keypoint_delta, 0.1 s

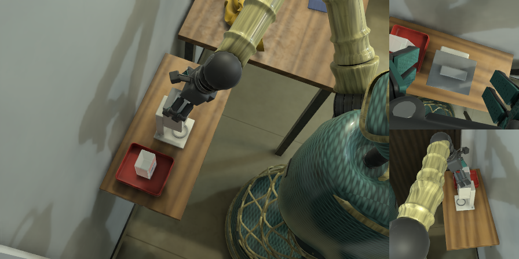R 7 962 499, -42 89 15, 35 1 94, 107. Camera 1193, 5 92 39, 100 -5 0

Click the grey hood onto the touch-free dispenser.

R522464491499501496502500505
